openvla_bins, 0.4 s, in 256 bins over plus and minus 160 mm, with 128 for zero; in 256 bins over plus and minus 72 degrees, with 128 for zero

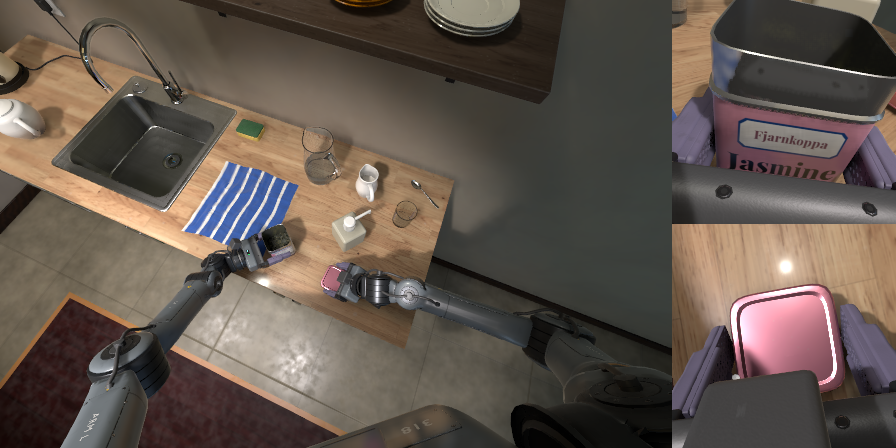R -4 177 846, -55 5 83, 43 -84 33, 83. L -178 62 865, 89 -34 32, 43 84 -33, 79. Base. Camera 881, 0 -36 -93

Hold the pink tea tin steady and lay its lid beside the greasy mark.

128 130 134 128 127 126 184 128 128 128 128 128 128 176 128 128 128
